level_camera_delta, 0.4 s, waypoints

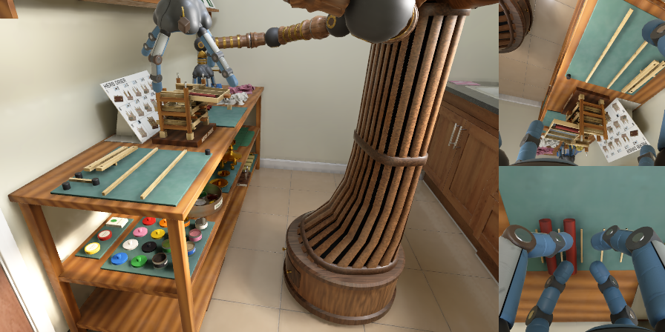R -270 392 1788, 1 100 -1, -82 0 -57, 38, tips 0 -29 179, 29 0 179, 0 29 179, -29 -1 179. L -161 114 782, -6 97 25, -54 18 -82, 180, tips 0 100 179, 146 0 157, 0 -99 179, -146 0 158. Base. Camera 1302, 0 44 90, 100 0 0

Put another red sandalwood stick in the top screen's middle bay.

R486540525501500501499t500500500i499500500m501499499r500500500 L500500500500500500501i500500500m500500500 B500500500
